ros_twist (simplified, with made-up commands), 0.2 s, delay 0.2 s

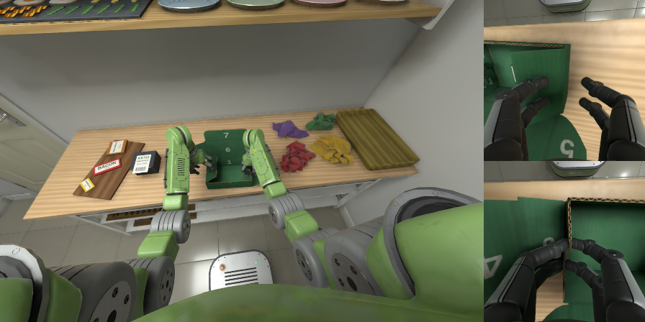R 547 -117 907, 0 0 -100, 0 100 0, 0, tips 18 2 142, 18 15 143, -18 6 142, -18 -8 142. L 552 125 968, 5 -17 -98, 5 98 -17, 48, tips 18 33 147, 18 -31 146, -18 -33 146, -18 33 147. Base. Camera 105 -9 1659, 56 -7 -83, -13 -99 0

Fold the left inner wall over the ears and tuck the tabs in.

right_twist: {linear: {x: 0.000, y: -0.002, z: 0.000}, angular: {x: 0.00, y: 0.00, z: 0.00}}
right_gripper: {position: 0.000}
right_thumb: {thumb_x: 0.000, thumb_y: 0.000, thumb_z: 0.000}
right_index: {index_x: 0.000, index_y: 0.000, index_z: 0.000}
right_middle: {middle_x: 0.000, middle_y: 0.000, middle_z: 0.000}
right_ring: {ring_x: 0.000, ring_y: 0.000, ring_z: 0.000}
left_twist: {linear: {x: -0.003, y: -0.041, z: -0.117}, angular: {x: 0.27, y: 0.07, z: -0.01}}
left_gripper: {position: 0.052}
left_thumb: {thumb_x: 0.000, thumb_y: 0.000, thumb_z: 0.000}
left_index: {index_x: 0.000, index_y: -0.008, index_z: 0.003}
left_middle: {middle_x: 0.000, middle_y: 0.000, middle_z: 0.000}
left_ring: {ring_x: 0.000, ring_y: 0.000, ring_z: 0.000}
cmd_vel: {linear: {x: 0.000, y: 0.000}, angular: {z: 0.00}}
